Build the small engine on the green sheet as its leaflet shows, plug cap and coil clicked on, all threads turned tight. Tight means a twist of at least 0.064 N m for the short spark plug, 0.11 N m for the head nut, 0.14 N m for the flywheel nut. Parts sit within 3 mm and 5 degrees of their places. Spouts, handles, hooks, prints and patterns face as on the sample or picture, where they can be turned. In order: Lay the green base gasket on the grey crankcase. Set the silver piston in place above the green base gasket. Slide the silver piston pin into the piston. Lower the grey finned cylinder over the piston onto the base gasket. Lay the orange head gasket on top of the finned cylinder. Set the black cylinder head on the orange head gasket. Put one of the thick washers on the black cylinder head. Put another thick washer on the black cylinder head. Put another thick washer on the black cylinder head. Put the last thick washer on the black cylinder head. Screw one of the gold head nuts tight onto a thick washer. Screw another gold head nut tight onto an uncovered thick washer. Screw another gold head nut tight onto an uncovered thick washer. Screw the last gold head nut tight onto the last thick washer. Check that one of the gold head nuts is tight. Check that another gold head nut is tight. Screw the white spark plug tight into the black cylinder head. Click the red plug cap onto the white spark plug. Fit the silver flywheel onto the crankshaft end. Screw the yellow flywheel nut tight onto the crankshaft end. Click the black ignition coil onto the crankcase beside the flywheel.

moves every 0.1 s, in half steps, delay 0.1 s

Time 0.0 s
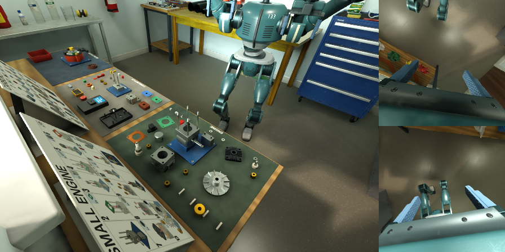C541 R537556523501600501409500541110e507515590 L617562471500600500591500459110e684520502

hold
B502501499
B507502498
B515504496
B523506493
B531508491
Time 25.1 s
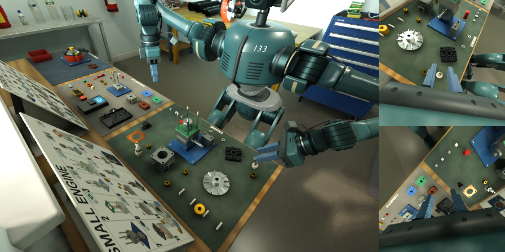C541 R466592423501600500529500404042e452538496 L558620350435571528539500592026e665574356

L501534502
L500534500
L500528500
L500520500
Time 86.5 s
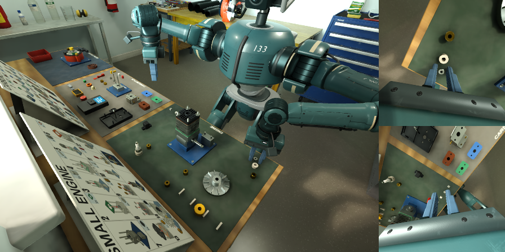C541 R466592423501600501496499600020e446552493 L562635357500600500408500538023e631562334

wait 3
L500502500500500500495
hold
hold
L500484500
L496464500
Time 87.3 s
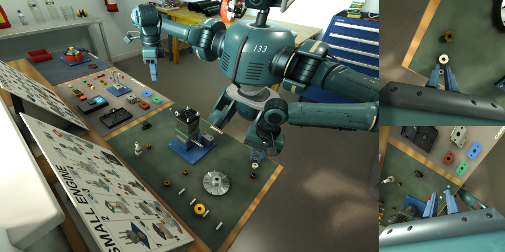C541 R466592423501600501496499600020e446552493 L562635357500600500408500538014e631562334

L478434500498496501500e487464500
L456414502500490500500
R500500500 L430404504499482498500
L410406508500476500500
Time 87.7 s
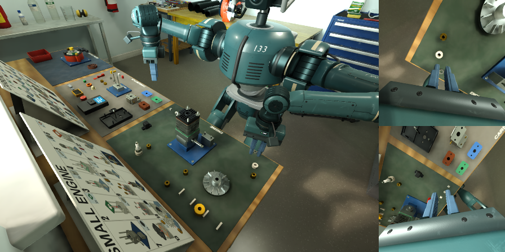C541 R466592423501600501496499600020e446552493 L556620357500600500406500534014e624553333

L394412509500474500500
L388416509500474500500e391442510
L386424509500476500500e391446519
L381430509501474502500e393456527
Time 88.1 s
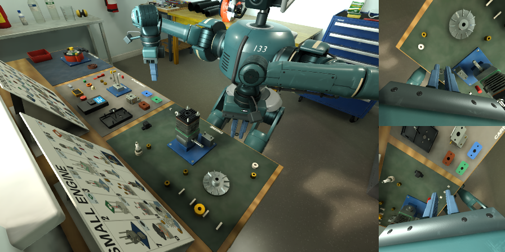C541 R466592423501600501496499600020e446552493 L534602358501600500401501516014e601542335

L380440507501474502500
L385450507499478503500
L400464506498484501500
L422482506498490501500
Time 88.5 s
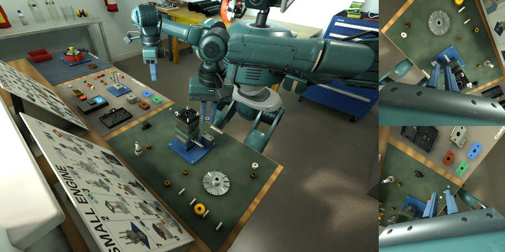C541 R466592423501600501496499600020e446552493 L510590360501600500400501499014e580536343

L452504502
L478518500501498502500
L495516498
hold
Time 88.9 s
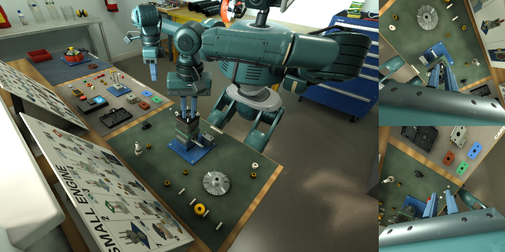C541 R466592423501600501496499600020e446552493 L501591361501600500400501496014e574538345

hold
L500500500
hold
L500504500
L502510499500502500500
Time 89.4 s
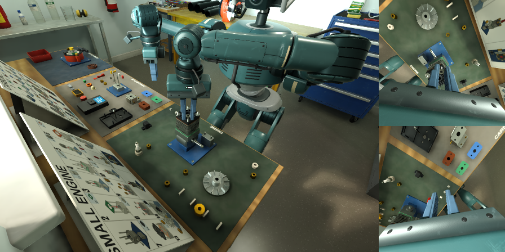C541 R466592423501600501496499600020e446552493 L501592360501600500400501496014e574538344

L501512497
L499512498
L500512500
L500514500
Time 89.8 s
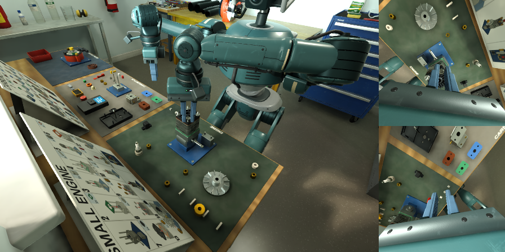C541 R466592423501600501496499600020e446552493 L501594360501600500400501497014e574539344

L500512500
L500510500
hold
hold
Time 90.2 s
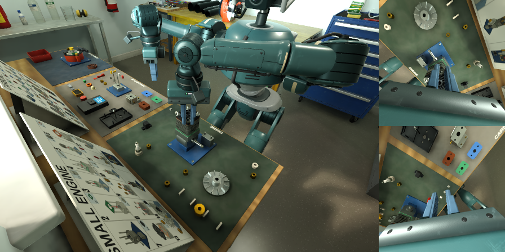C541 R466592423501600501496499600020e446552493 L501596360501600500400501496014e574540344

L500502500
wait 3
L500502500500500500510
L500502500500500500506
hold
hold
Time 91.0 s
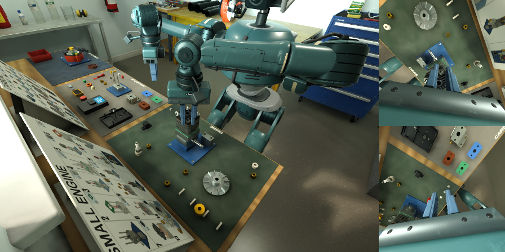C541 R466592423501600501496499600020e446552493 L501596360500600500400500496020e574540343

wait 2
L500488500
L501474497
L499464494
L499470485500502500500
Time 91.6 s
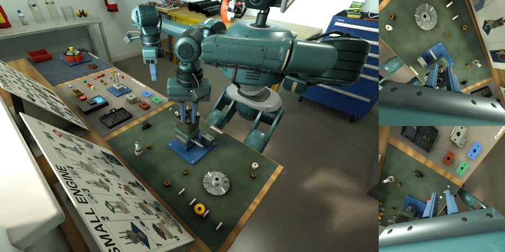C541 R466592423501600501496499600020e446552493 L501592360500600500400500496020e574538344

L497496468500506500500
L498526452500510500500
L497562441500516500500
L497586437500522500500
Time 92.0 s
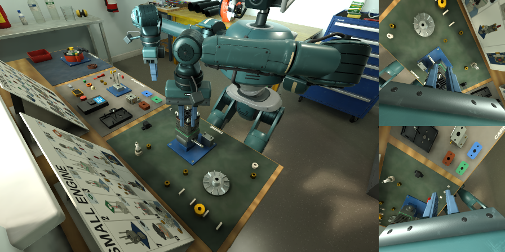C541 R466592423501600501496499600020e446552493 L501596351501600500400501504020e575542342

L496602444500524500500
L498606456498522501500
L499596471498518501500
L499580485500514500500
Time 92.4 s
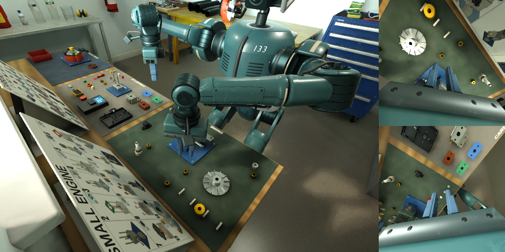C541 R466592423501600501496499600020e446552493 L500617342501600500402501519020e574553338

L499554494e496520497
L499534498
L500514500
hold
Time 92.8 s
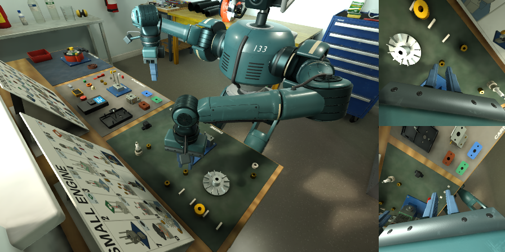C541 R466592423501600501496499600020e446552493 L500626341501600500403501523020e573557338

hold
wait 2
L500510500500500500507
L500524500
L500534500
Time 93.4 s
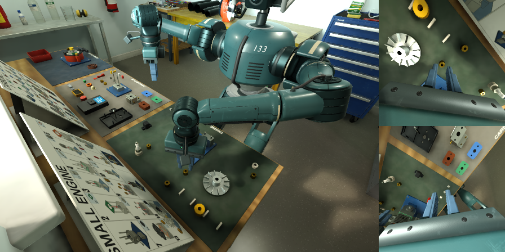C541 R466592423501600501496499600020e446552493 L500628341501600500403501522027e573558338

L498534501
L500528500
L500520500
hold
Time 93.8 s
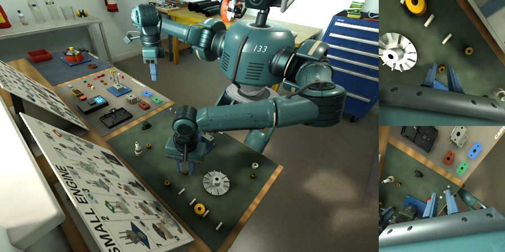C541 R466592423501600501496499600020e446552493 L500634341501600500403501522027e573561338

hold
hold
L500500500500500500482
hold
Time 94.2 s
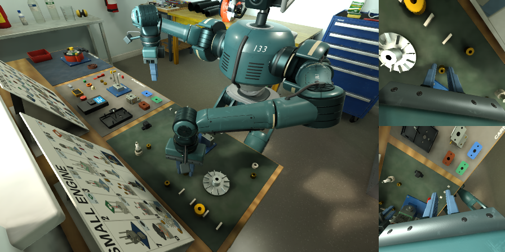C541 R466592423501600501496499600020e446552493 L500634341501600500403501522022e573561338

hold
hold
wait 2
L500484500
L500466500
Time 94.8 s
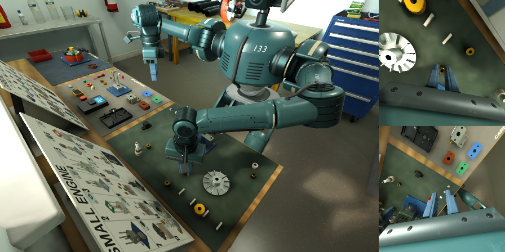C541 R466592423501600501496499600020e446552493 L500633341501600500403501522015e573560338

L499438503
L502416508
L505392515
L509382527500502500500
